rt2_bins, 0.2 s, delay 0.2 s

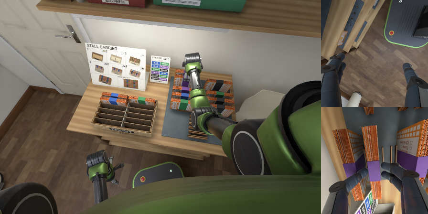R 676 -366 119, 0 0 -100, -91 42 0, 29, tips 0 -24 145, 12 23 146, -12 23 147. L 224 236 -14, 17 2 -98, -98 -10 -17, 126, tips 0 75 145, 12 -74 147, -12 -74 147. Base. Head -15 62. Camera 95 -17 904, 45 -12 -89, -26 -97 0

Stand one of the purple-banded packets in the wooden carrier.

0 128 128 128 128 128 128 213 128 130 128 128 126 128 128 126 128 128 128 128 128 128 128 0 128 128 128 128 128 128 128 128 128 128 128 128 128 128
